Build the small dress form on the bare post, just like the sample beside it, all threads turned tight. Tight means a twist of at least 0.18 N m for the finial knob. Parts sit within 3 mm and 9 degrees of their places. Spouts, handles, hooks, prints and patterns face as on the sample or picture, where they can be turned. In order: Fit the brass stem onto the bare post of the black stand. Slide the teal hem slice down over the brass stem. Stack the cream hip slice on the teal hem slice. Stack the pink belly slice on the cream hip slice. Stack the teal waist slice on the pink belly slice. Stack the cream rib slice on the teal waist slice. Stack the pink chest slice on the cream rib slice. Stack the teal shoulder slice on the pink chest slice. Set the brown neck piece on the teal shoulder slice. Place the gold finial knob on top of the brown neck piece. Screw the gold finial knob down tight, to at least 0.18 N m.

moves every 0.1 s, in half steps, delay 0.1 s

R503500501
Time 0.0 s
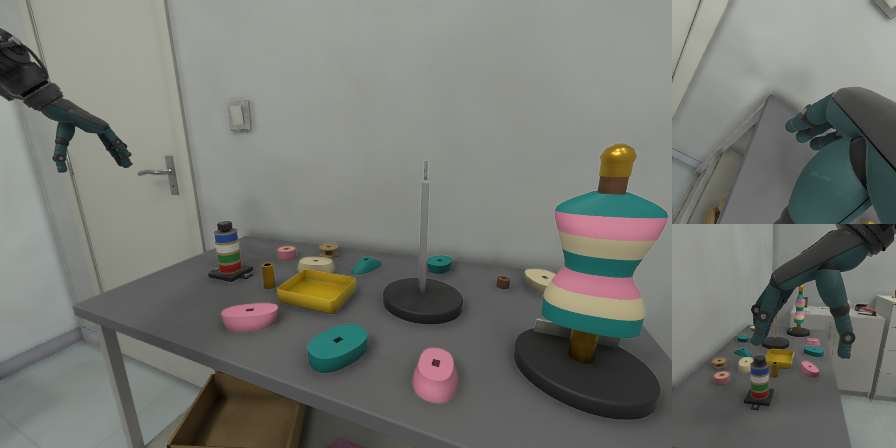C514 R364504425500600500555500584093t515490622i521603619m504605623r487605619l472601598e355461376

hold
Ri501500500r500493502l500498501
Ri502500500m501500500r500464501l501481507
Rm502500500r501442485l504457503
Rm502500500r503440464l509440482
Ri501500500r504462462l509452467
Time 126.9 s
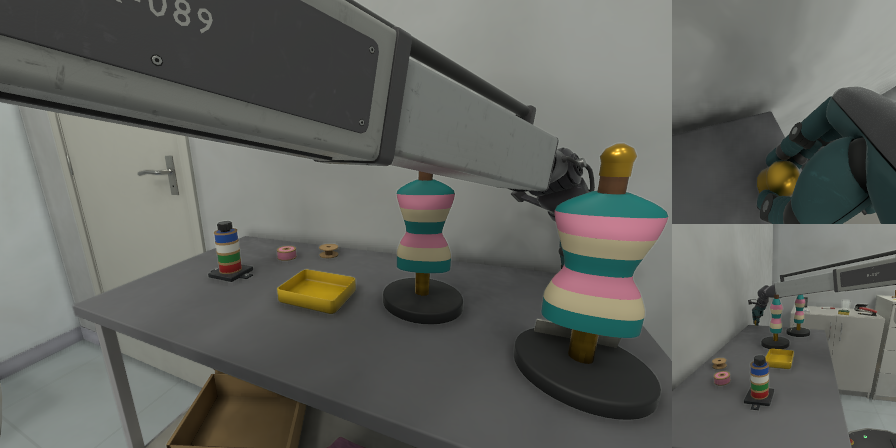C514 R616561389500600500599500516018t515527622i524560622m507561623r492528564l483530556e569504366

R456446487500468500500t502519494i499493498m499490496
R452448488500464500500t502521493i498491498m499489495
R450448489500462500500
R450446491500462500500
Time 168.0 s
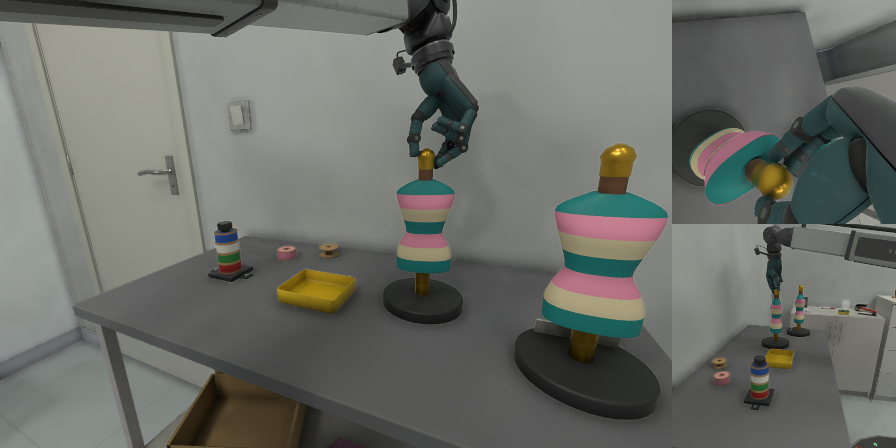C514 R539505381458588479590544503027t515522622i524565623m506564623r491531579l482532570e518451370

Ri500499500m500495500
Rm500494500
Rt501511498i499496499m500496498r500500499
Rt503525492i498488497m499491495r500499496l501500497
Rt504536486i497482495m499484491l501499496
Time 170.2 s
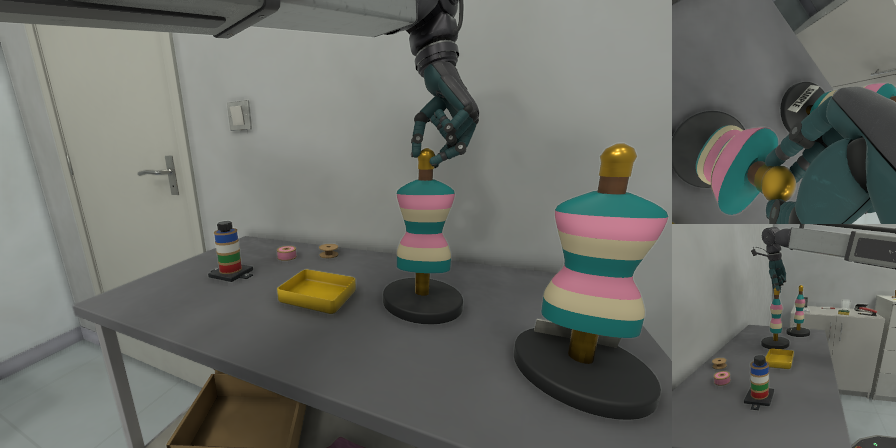C514 R539505381454588503579543457017t505526621i524559622m500557621r492528564l483531556e522451370

R498508494498554501500
R497508495499552503500
R498506497499534503500t521538482
R499506498498516501500
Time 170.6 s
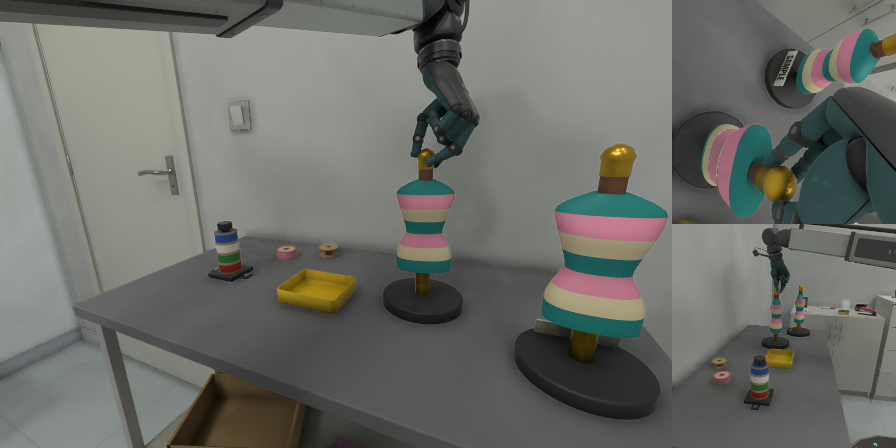C514 R539506380456588518561544434015t502527620i525556621m500557621r492528564l483531556e524452370

Rt524538482i496485494
hold
Rt518530490i496488496m504489495
R500504500499496503500t507510498i498496499m502496498r500500499
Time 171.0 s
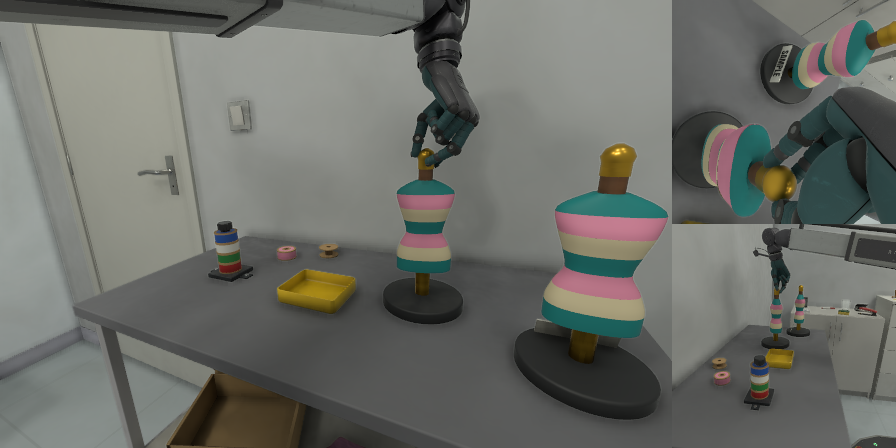C514 R539506380457589518561543433015t503527620i526557622m501557621r492528564l483531556e524452370

R499502498499488503500t500499500i499500500m499500500r500500499
R498500501498478501500t500499500i499500500m498500500r499500500
R498498501498468501500i499501500m499500500r499500500
R499496503500456500500t501500500i500501500m500501500r500500499
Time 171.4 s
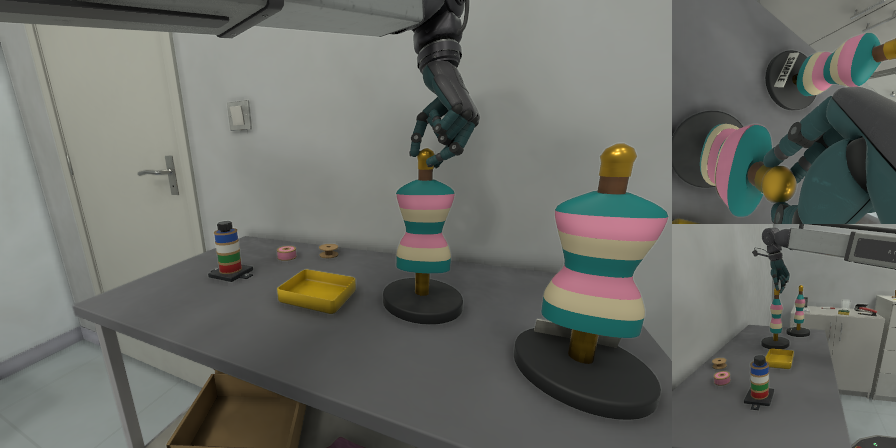C514 R539505380454588511570543443019t502524620i525559622m500558622r492528565l483531556e523451370

R499496503500448500500t503499500i500505500m500504500r500500503l500500502
R500498504500446500500t506497500i500509500m501509500r500501506l500500506
R499500506500446500500t508496501i498515500m503512501r500501506l500500505
R499500506500454500500t508497501m503510501r500500505l500501506
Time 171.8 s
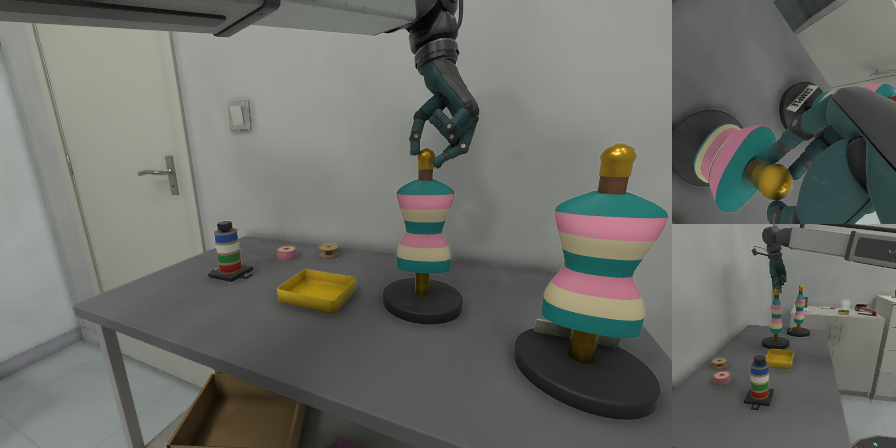C514 R539505380453588493586544473031t508522621i525569622m501567622r492529570l483531561e520451370

R500500504500468500500t506499501i499505500m504506500r500500505l500500506
R502500503500482500500t504501501i500499501m503503501r500501503l500500506
Rm503501500r500501503l500501505
Rl500501503
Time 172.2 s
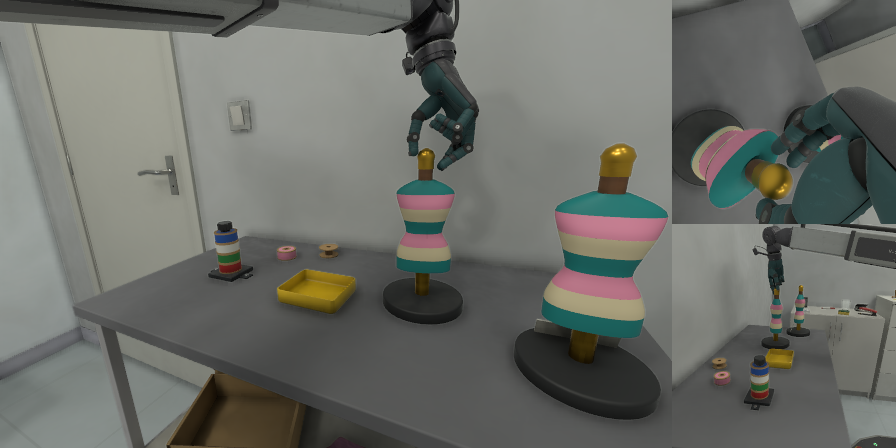C514 R539505381455588486589544487037t514521622i524573623m505573623r492530575l482531567e519451370

Rr499501502l500501502
Rt501502500i499495500m500498500r499501502l500501503
R500500500t501506500i499492500m500495500
Ri500491499
Rt501500500i500491499m500495500
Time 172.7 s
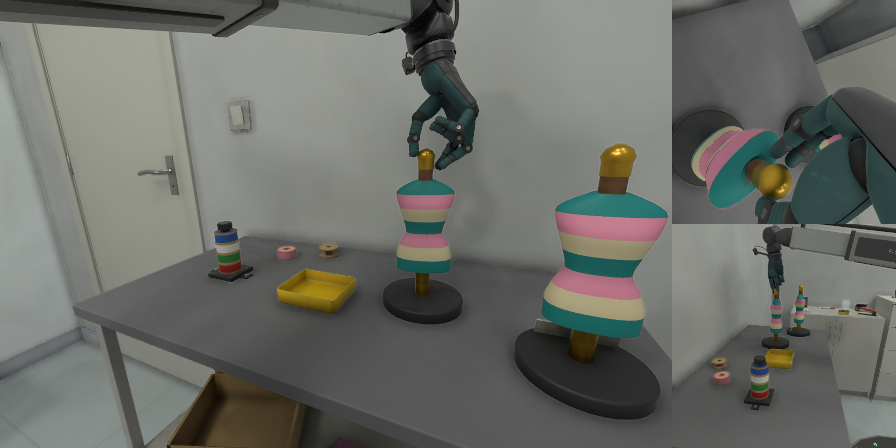C514 R539505381455588486589544487030t515523622i523567623m506570623r491531579l482532570e519451370

Rm500495500
Ri499500500
Ri500501500m500495500
Rm500495500
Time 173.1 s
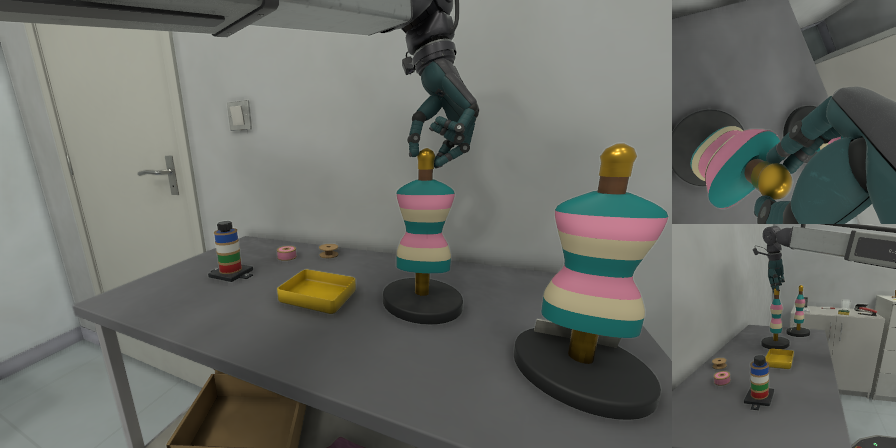C514 R539505381455588486589543487027t515522622i524564623m506564623r491531579l482532570e519451370

Rm500495500
R500502500500502500500m500498500
R500504500500512500500t501516496i499491498m500494497r500500497l501500499
R500506500500524500500t502525492i498487497m499490495r501499496l501499496
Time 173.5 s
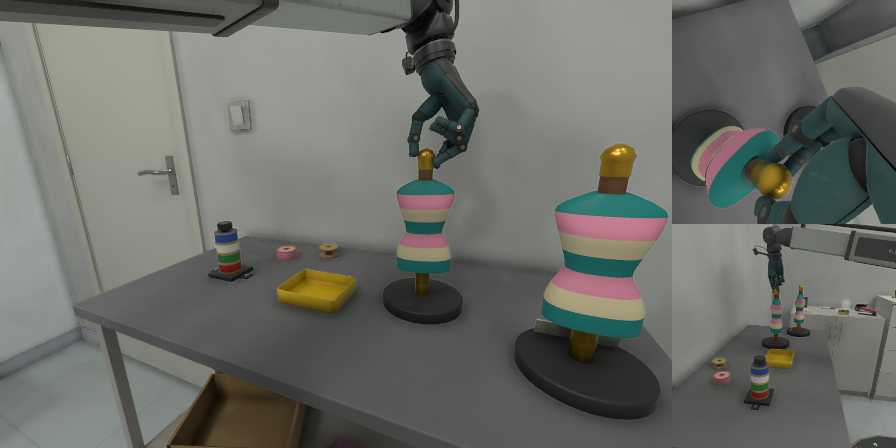C514 R539505381455588487589543486025t515522622i524564623m506561623r491531579l482532570e519451370

R501508497500540500500t502522493i498489497m499491496l502499496
R501510497500552500500t504525492i498488497m499490496r500499496l502499496
R500508496498558501500t506529489i498487496m500489494r500499496l501499496
R498508494498558501500t509533487i498487496m500487494r500499496l501499496
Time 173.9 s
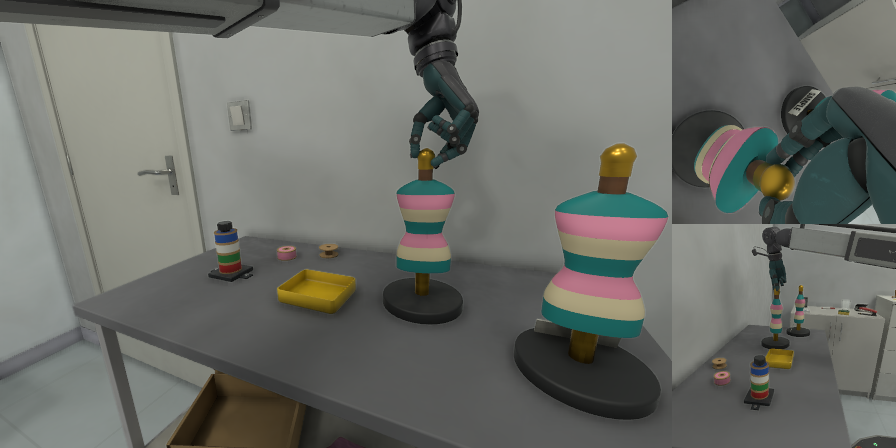C514 R539506381453588501581543460021t510524622i524560622m506560622r492530574l483531565e522451370

R497508495499558503500t512537484i497486495m499485492r500499496l501499496
R497506495501560502500t515540481i497485495m498483492r500499496l501500496
R495506496498560501500t517540481m498482491r500499496
R495506496498556501500t520539481r500499496l500500498
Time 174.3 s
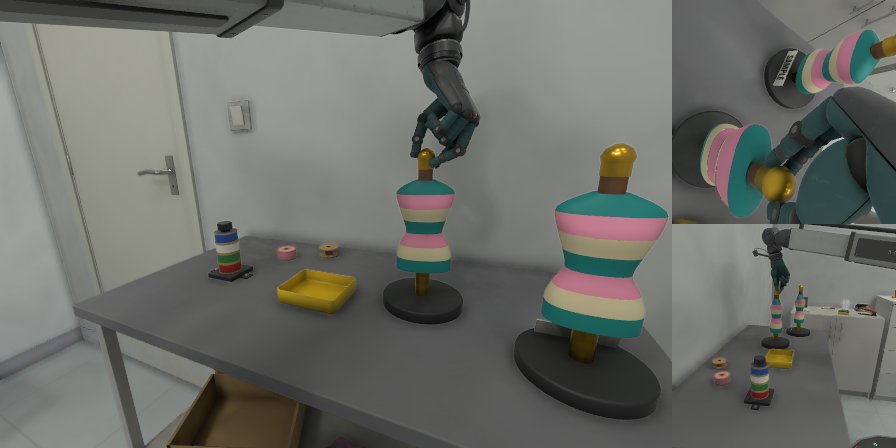C514 R539506380457588520558543431017t504526621i525558622m505560621r492529570l484530560e524452369

R499506498499536503500i495485495r500499496l500500498
R500506500499516503500t523537481r500500496
Rt525538481l500501499
hold
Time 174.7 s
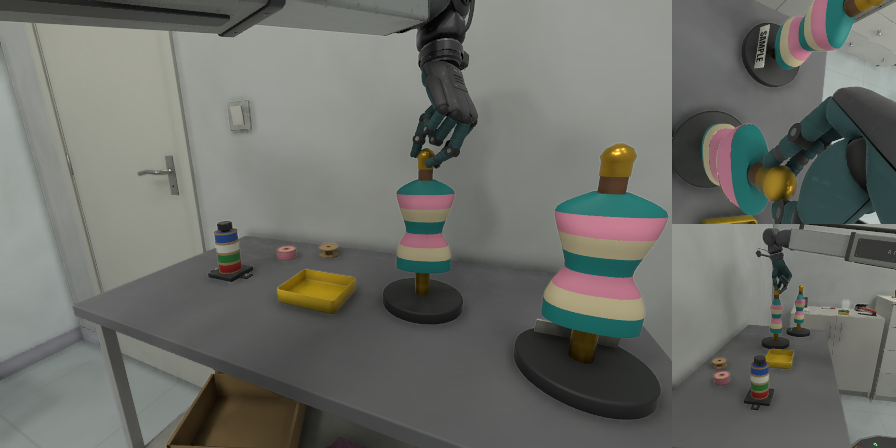C514 R539506380462589527543543420016t502527620i526556622m505560621r492528566l484530557e525452369

Rt519530489i496489496m500486494
R497504499501496502500t508511498i498496499m500495498r500500499
R497502499501490502500t500499500i500501500m500501500r500500501l500499500
R498498501499478503500
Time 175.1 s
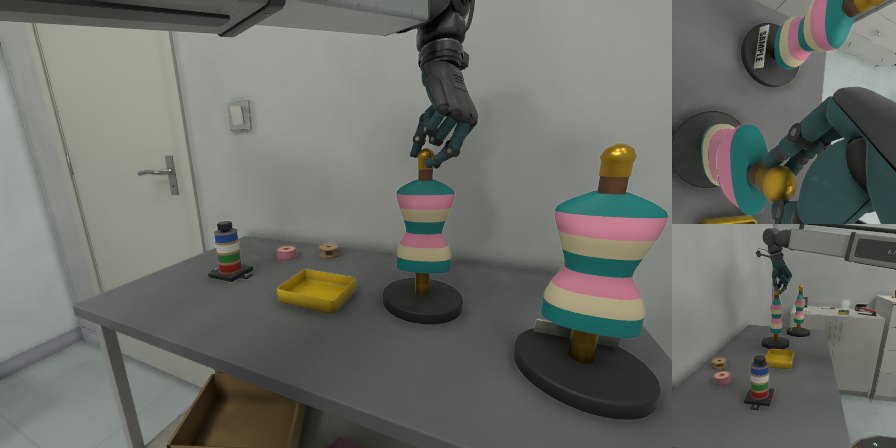C514 R539506380462588527545543422017t502526620i526557622m506560621r492528565l483531557e524452369

R498496504498468501500i500501500m500501500
R499496506500456500500t501500499i499501500m500501500
R500496504500448500500t500498500i499502501m500502500
R502498503500444500500t504496500i499505501m500507500r500500503l500500505
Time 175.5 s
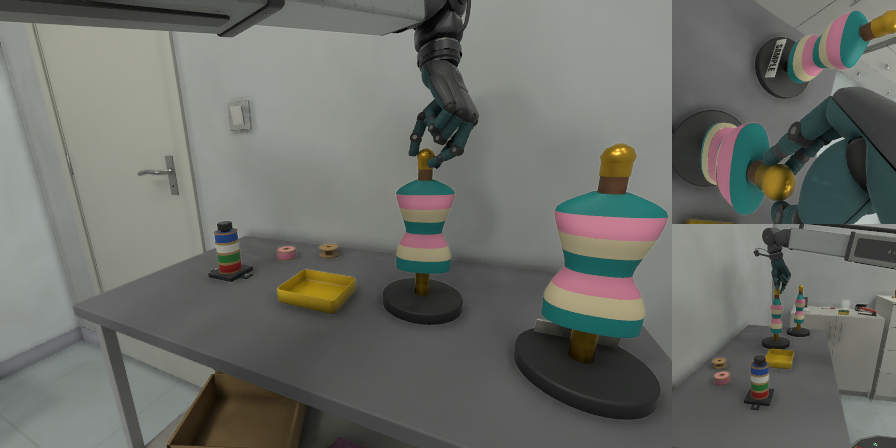C514 R538505380456588516563543436021t502525620i526560622m505563622r492528566l483530557e523451370

R502500506500446500500t508495501i498512500m500513500
R500500504500454500500t509496502i498517500m501512501r499502506l499501509
R500500504500466500500t508499502i498510500m501507501r499502506l500501506
R501500502500482500500t505501501i499503499m501501501
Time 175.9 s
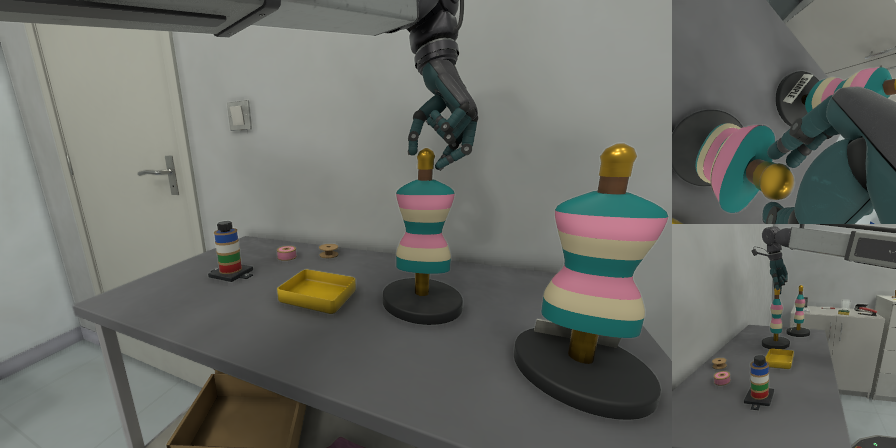C514 R538505380453588499581543461040t510520622i524575624m506575622r492529572l482530564e521451370

R501500502t503502500i500497499m500498500r500501503l500501502
Rr500501503l500501502
Rt501501500m500498500l500501502
Rt501502500i500498500l500501504
Rt501505500i500495500m500496500
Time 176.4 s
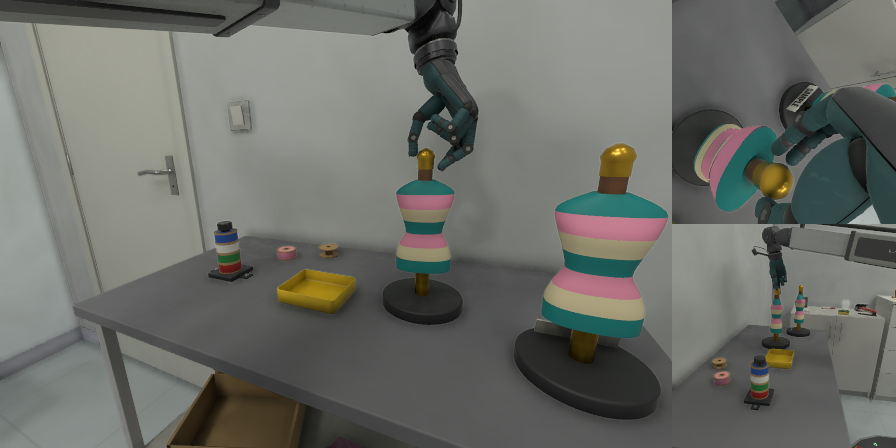C514 R538505380453588497583543465037t515522622i524573623m506574623r491531577l482532567e521451370

Rm500495500
Rt500499500i500495500m500495500
Rt500499500i500495500m500495500
Ri500495500m500495500
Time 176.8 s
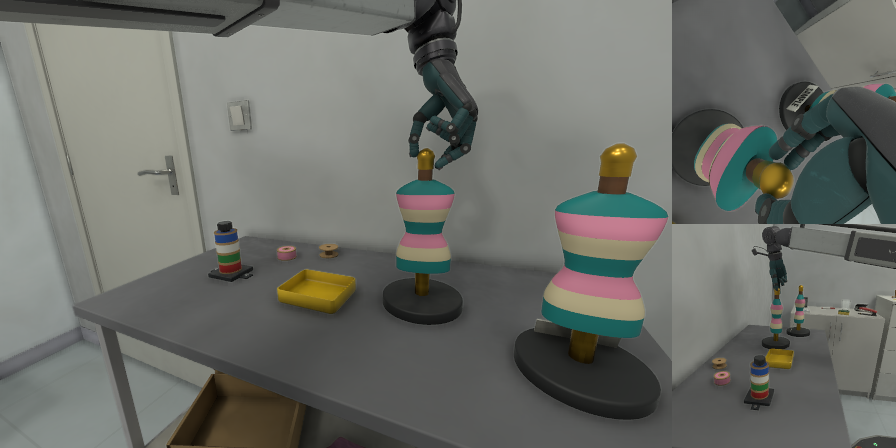C514 R538505380453588497583543465030t515523622i524567623m506568623r491531578l482532570e521451370

Ri500495500m500495500
Ri500495499m500495500
Ri500499500m500495500
Rm500495500
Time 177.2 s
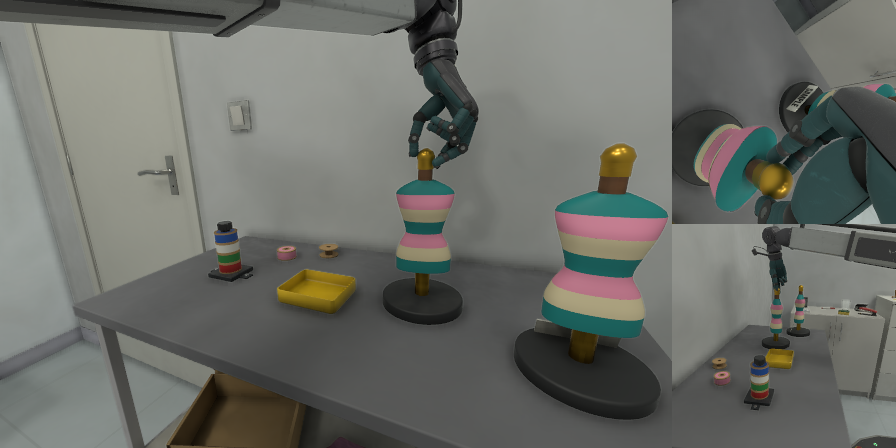C514 R539505380453588497583543465025t515522622i524563623m506562623r491531578l482532570e521451370

Rt501509498i499497499m500497498
Rt502524493i498489497m499491495r500499496l501500498
Rt504535485i497482494m499484491l501499496
Rt504535485m499483492r500499496
Rt503526490i498486496m499487494r500499496l501499496
